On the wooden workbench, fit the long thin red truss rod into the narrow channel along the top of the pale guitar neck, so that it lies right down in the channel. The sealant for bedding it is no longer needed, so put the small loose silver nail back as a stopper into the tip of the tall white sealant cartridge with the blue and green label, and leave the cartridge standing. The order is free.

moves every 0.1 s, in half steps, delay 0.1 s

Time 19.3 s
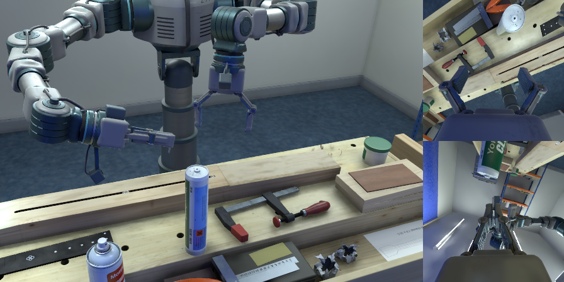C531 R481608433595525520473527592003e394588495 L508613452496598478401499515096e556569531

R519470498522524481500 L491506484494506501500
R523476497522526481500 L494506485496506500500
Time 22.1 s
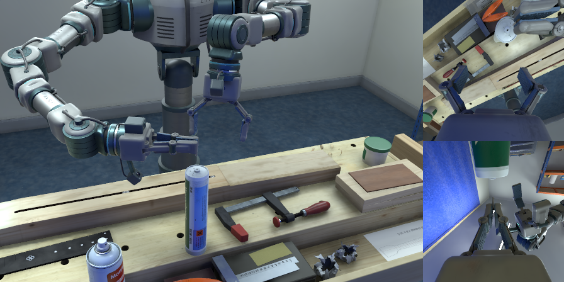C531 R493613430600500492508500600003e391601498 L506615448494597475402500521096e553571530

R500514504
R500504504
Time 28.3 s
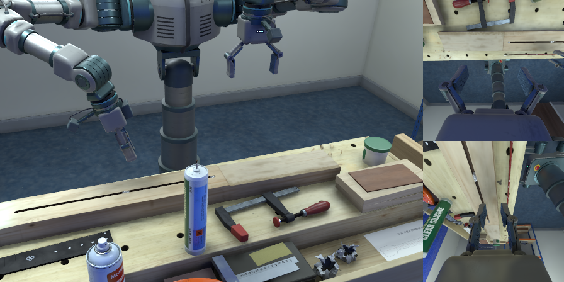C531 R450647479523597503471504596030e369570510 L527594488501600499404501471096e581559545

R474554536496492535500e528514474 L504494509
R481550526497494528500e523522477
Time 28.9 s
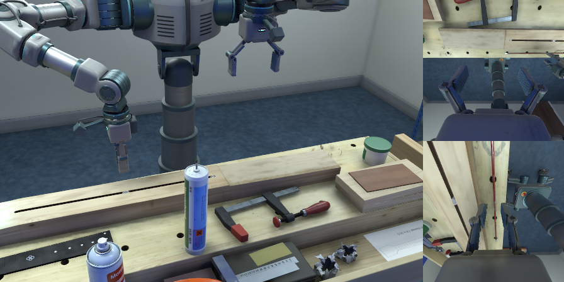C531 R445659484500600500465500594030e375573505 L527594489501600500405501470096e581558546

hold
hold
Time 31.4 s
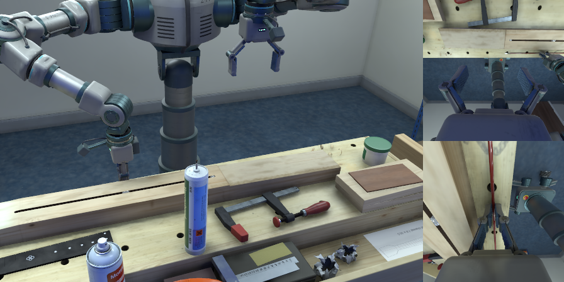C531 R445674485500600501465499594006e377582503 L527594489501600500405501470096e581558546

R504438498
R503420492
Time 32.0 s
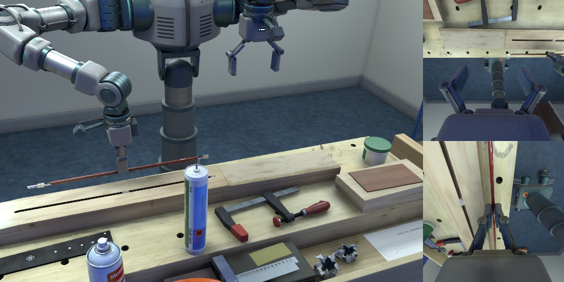C531 R447658476500600501466499594006e378576503 L527594489501600500405501470096e581557546

R507504451498502501500
R504504474
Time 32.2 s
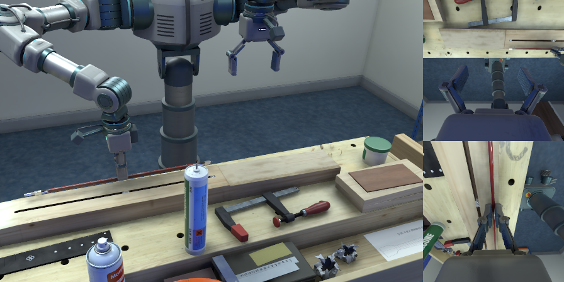C531 R447659469500600501466499594006e381576501 L527594489501600501405501470096e581558546

R502496486
R503496497
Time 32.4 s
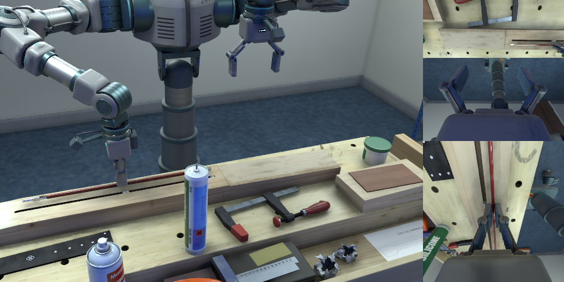C531 R448659466500600501467499594006e381576501 L527594489501600500405501470096e581558546

hold
hold
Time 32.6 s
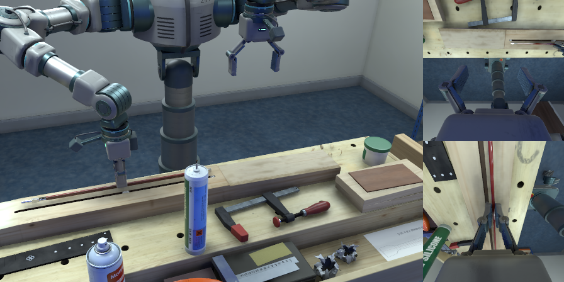C531 R448659466500600501467499594006e382576501 L527594489501600500405501470096e581558546

hold
R502498490499500498500
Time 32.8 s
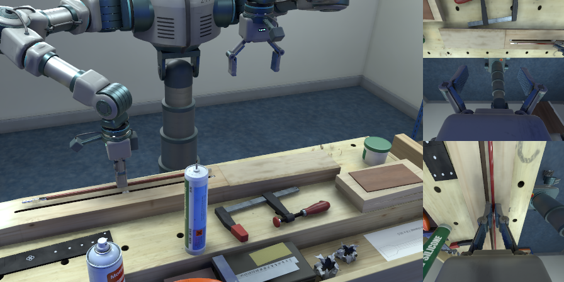C531 R448659466500600501467499594006e382576501 L527594489501600500405501470096e581558546

R504500479
R504502485
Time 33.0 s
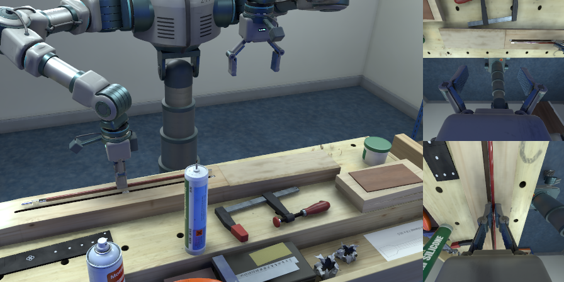C531 R448659463501600501467499594006e383577500 L527594489501600500405501470096e581558546

R503502497
R501504502
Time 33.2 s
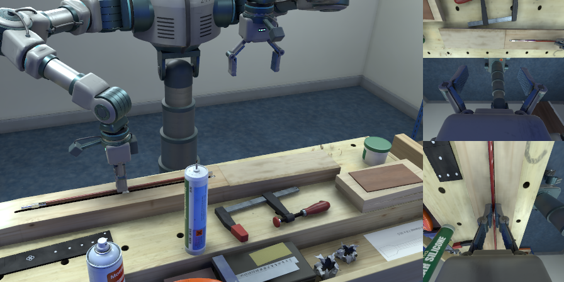C531 R449660462501600501467500594006e383577500 L527594489501600501405501470096e581558546

R500506504
R500508504
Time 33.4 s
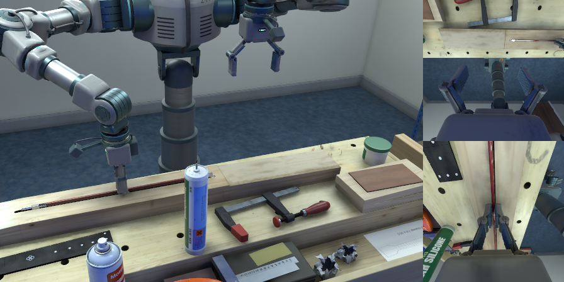C531 R448661462501600501467500594006e383578500 L527594489501600500405501470096e581558546

R501508502
R501504502
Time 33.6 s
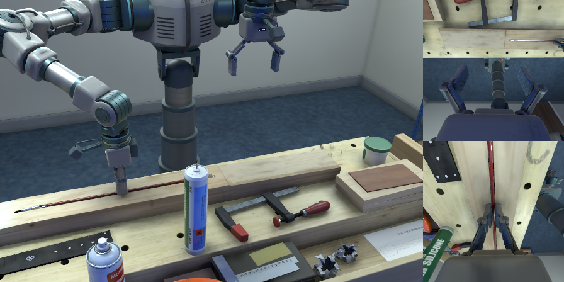C531 R448662462501600501467500594006e384578500 L527594489501600500405501470096e581558546

hold
hold
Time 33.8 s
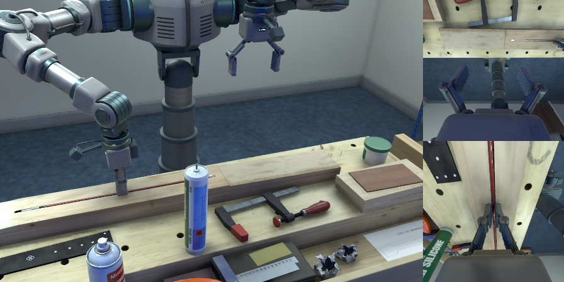C531 R448663462501600500467500594006e384578500 L527594489501600500405501470096e581558546

R502498504501500502518
hold
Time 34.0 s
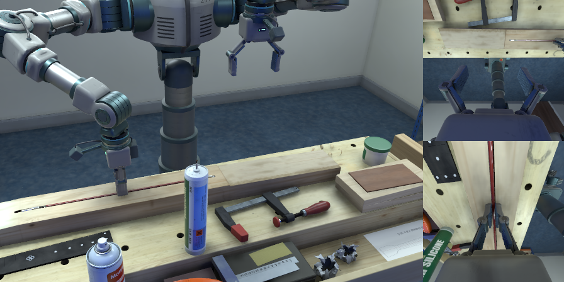C531 R448662462500600501467500594007e384578499 L527594489501600500405501470096e581558546

R503496501
R503490501500500500531
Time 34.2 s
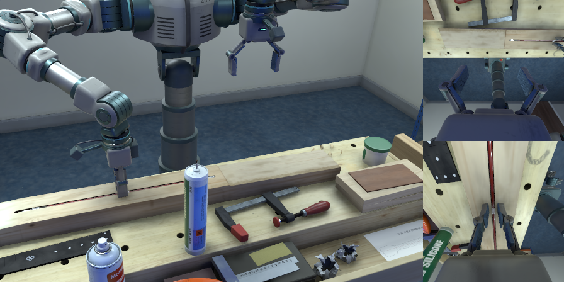C531 R448662462500600501467499594024e384578499 L527594489501600500405501470096e581558546

R501470502
R500446504500500500540
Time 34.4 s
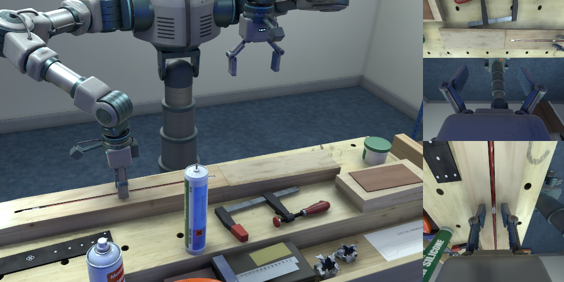C531 R448660462500600501467499594048e383577500 L527594489501600501405501470096e581558546

R498424514500500500540
R492412527500500500534e478460519
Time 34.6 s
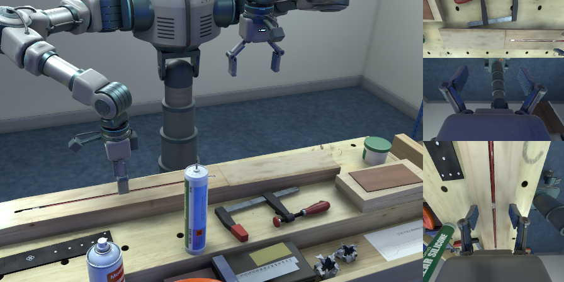C531 R448652463500600501467500594081e381574501 L527594489501600501405501470096e581558546

R486414543
R484426553
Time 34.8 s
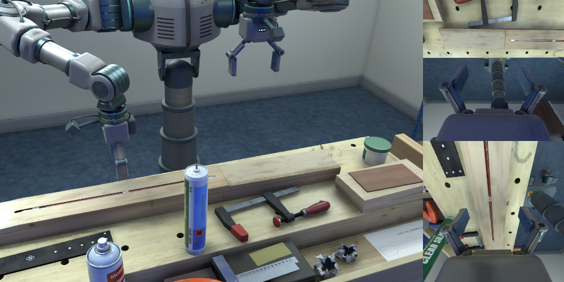C531 R447643467501600500467500594096e378570504 L527594489501600501405501470096e581558546

R490454537
R496482515
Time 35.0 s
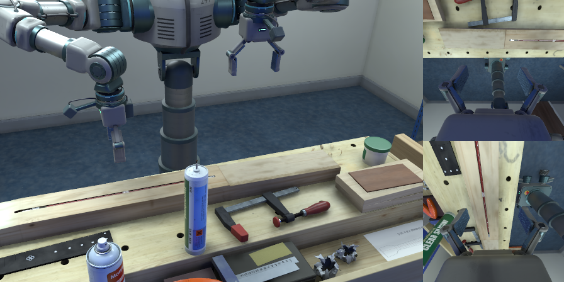C531 R445638472501600500467500594096e375568506 L527593489501600500405501470096e581558546

hold
R503498501
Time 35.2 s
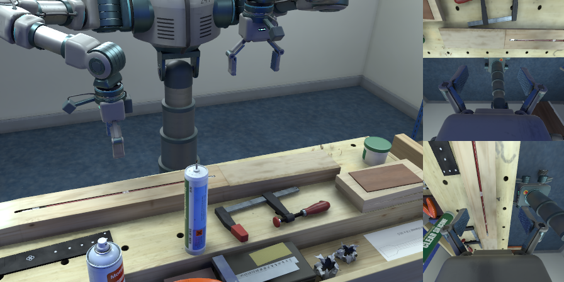C531 R445638472500600500467500594096e374568506 L527594489501600500405501470096e581558546

hold
hold
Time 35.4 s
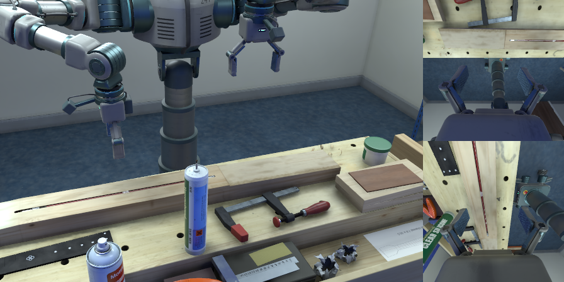C531 R445638472500600501467499594096e375568506 L527594489501600501405501470096e581558546

hold
hold
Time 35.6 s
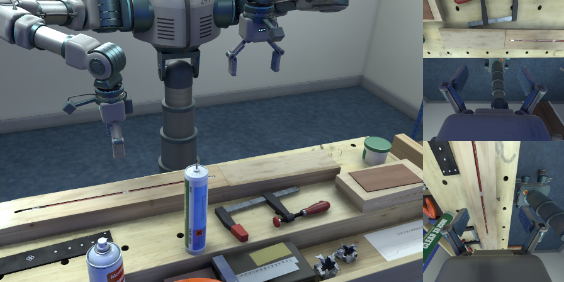C531 R445638472500600501467499594096e375568506 L527594489501600500405501470096e581558546

hold
hold
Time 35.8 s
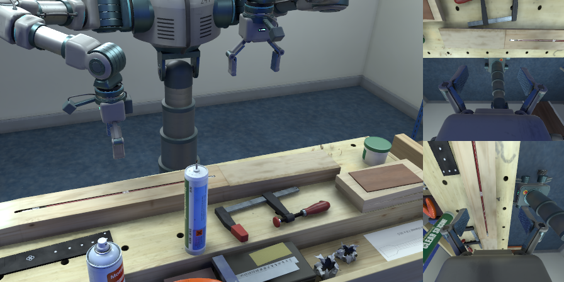C531 R445638472500600501467499594096e375568506 L527594489501600500405501470096e581558546

hold
hold
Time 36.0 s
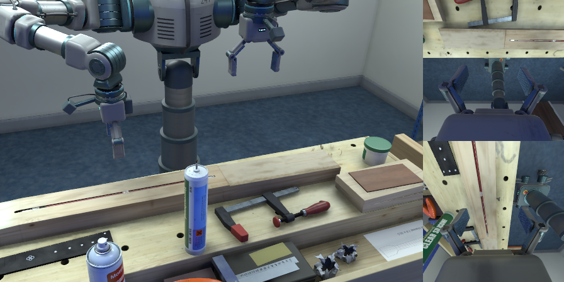C531 R445638472500600501467499594096e375568506 L527594489501600500405501470096e581558546

hold
hold
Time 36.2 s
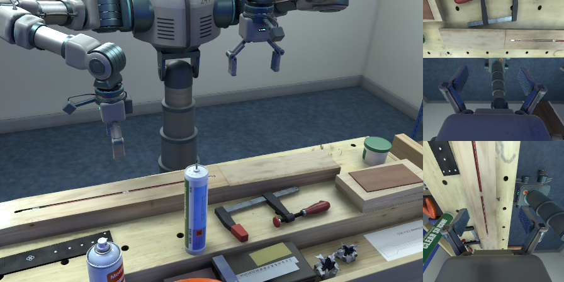C531 R445638472500600501467499594096e375568506 L527594489501600500405501470096e581558546

done
